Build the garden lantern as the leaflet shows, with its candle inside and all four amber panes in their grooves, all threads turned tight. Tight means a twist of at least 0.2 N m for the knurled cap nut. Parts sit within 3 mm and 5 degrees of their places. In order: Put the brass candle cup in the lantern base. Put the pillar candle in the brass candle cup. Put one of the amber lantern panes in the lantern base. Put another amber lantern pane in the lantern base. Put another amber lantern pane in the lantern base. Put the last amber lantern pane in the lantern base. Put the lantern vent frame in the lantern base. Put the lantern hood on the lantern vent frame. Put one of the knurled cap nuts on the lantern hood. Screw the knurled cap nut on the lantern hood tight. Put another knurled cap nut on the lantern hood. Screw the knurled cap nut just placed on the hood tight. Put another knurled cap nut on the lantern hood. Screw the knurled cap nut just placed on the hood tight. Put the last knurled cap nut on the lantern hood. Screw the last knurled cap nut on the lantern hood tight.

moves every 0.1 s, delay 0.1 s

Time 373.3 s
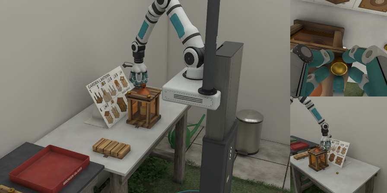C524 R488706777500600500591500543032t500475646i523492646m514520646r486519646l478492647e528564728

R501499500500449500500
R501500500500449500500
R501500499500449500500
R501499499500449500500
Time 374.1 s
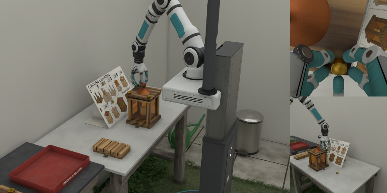C524 R488706777500600500460500592032t500476646i523492646m514520647r486520646l477492647e528564728

R501499499500449500500
R501499500500449500500
R501499500500449500500
R501500500500449500500
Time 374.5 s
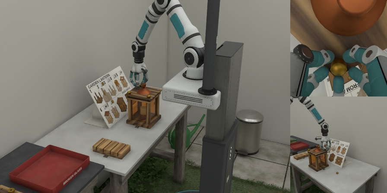C524 R488706777500600500407500538032t500476646i523492646m514520647r486520646l477492647e528564728

R501500499500448500500
R500499499500448500500
R500499499500449500500
R501499500500449500500
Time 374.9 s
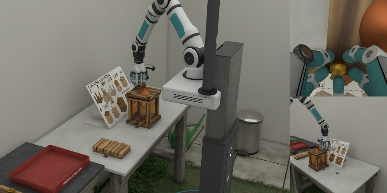C524 R488706777500600500407500462032t500476646i523492646m514520647r486520646l477492647e528564728

R501499500500449500500
R501499500500449501500
R501499499500449501500
R502499499500448500500
